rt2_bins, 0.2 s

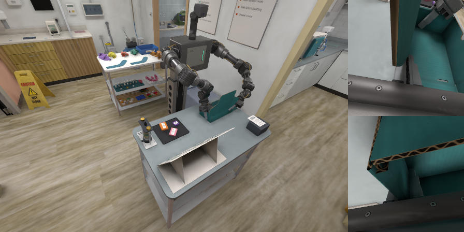R 524 -136 842, 45 1 -89, -1 100 0, 12. L 566 74 880, 4 -90 -43, -100 -3 -2, 2. Base. Camera 1121 -905 1659, -61 43 -66, 54 84 4

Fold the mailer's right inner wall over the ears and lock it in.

0 126 128 134 128 135 130 254 128 128 128 129 128 128 157 128 128 128
